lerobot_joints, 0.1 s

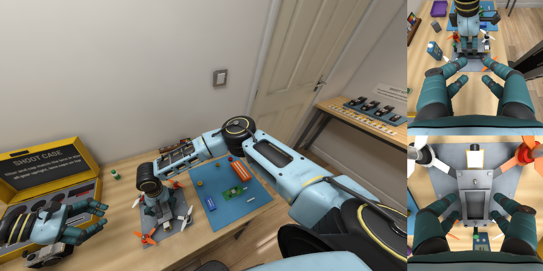R joints 84 9 -111 89 83 -68 -6, 410 25 864, 0 1 -100, 2 100 1, 63, tips 19 -40 131, 19 40 131, -19 39 131, -19 -39 131. L joints 55 81 -73 113 131 -56 8, 393 193 991, -1 -79 -62, -100 2 0, 26, tips 19 21 131, 19 -21 131, -19 -21 131, -19 21 131. Torso joints 753. Base. Camera 130 -34 1460, 67 -32 -67, -42 -91 0
{"right_j1.pos": 83.5, "right_j2.pos": 9.0, "right_j3.pos": -110.7, "right_j4.pos": 89.0, "right_j5.pos": 83.3, "right_j6.pos": -67.9, "right_j7.pos": -6.4, "right_grip.pos": 56, "right_thumb_x.pos": 18.5, "right_thumb_y.pos": -39.6, "right_thumb_z.pos": 131.2, "right_index_x.pos": 18.6, "right_index_y.pos": 39.5, "right_index_z.pos": 131.3, "right_middle_x.pos": -18.6, "right_middle_y.pos": 38.9, "right_middle_z.pos": 131.1, "right_ring_x.pos": -18.6, "right_ring_y.pos": -39.0, "right_ring_z.pos": 131.0, "left_j1.pos": 55.1, "left_j2.pos": 80.9, "left_j3.pos": -73.1, "left_j4.pos": 113.4, "left_j5.pos": 131.2, "left_j6.pos": -56.2, "left_j7.pos": 8.4, "left_grip.pos": 23, "left_thumb_x.pos": 18.6, "left_thumb_y.pos": 20.8, "left_thumb_z.pos": 131.2, "left_index_x.pos": 18.6, "left_index_y.pos": -20.9, "left_index_z.pos": 131.1, "left_middle_x.pos": -18.6, "left_middle_y.pos": -21.1, "left_middle_z.pos": 131.1, "left_ring_x.pos": -18.6, "left_ring_y.pos": 20.8, "left_ring_z.pos": 131.0, "t1.pos": 752.8, "forward.pos": 0.0, "left.pos": 0.0, "turn_left.pos": 0.0}

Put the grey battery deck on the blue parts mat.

{"right_j1.pos": 83.6, "right_j2.pos": 9.0, "right_j3.pos": -110.7, "right_j4.pos": 89.1, "right_j5.pos": 83.3, "right_j6.pos": -67.9, "right_j7.pos": -6.4, "right_grip.pos": 50, "right_thumb_x.pos": 18.5, "right_thumb_y.pos": -33.6, "right_thumb_z.pos": 131.2, "right_index_x.pos": 18.6, "right_index_y.pos": 33.5, "right_index_z.pos": 131.3, "right_middle_x.pos": -18.6, "right_middle_y.pos": 32.9, "right_middle_z.pos": 131.1, "right_ring_x.pos": -18.6, "right_ring_y.pos": -33.0, "right_ring_z.pos": 131.0, "left_j1.pos": 55.1, "left_j2.pos": 80.9, "left_j3.pos": -73.1, "left_j4.pos": 113.3, "left_j5.pos": 131.2, "left_j6.pos": -56.2, "left_j7.pos": 8.4, "left_grip.pos": 23, "left_thumb_x.pos": 18.6, "left_thumb_y.pos": 21.0, "left_thumb_z.pos": 131.3, "left_index_x.pos": 18.6, "left_index_y.pos": -20.6, "left_index_z.pos": 131.4, "left_middle_x.pos": -18.6, "left_middle_y.pos": -20.8, "left_middle_z.pos": 131.5, "left_ring_x.pos": -18.6, "left_ring_y.pos": 21.4, "left_ring_z.pos": 131.2, "t1.pos": 752.8, "forward.pos": -0.1, "left.pos": 0.1, "turn_left.pos": 0.0}
